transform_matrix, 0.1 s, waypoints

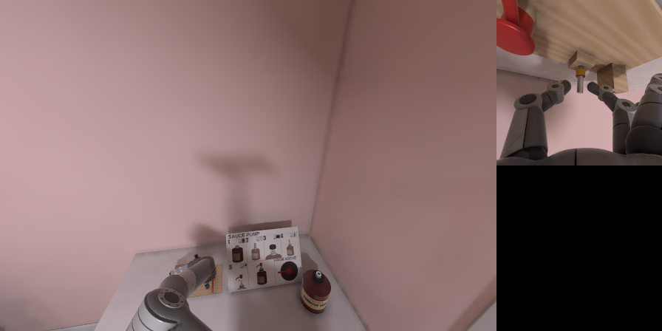R 675 457 79, 56 40 -72, -58 81 0, 29, tips 0 -28 176, 30 124 158, 0 25 178, -30 120 161. Base. Camera 33 157 979, 92 0 -39, 0 -100 0
matrix: -0.585 -0.584 0.562 0.675 -0.423 0.812 0.403 0.457 -0.692 -0.002 -0.722 0.079; gripper: 0.029; thumb: 0.000 -0.028 0.176; index: 0.030 0.124 0.158; middle: 0.000 0.025 0.178; ring: -0.030 0.120 0.161
base: 0.000 0.000 0.000

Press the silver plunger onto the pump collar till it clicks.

matrix: -0.585 -0.584 0.563 0.675 -0.422 0.811 0.404 0.457 -0.693 -0.001 -0.721 0.079; gripper: 0.014; thumb: 0.000 -0.016 0.176; index: 0.030 0.125 0.157; middle: 0.000 0.014 0.178; ring: -0.030 0.124 0.157
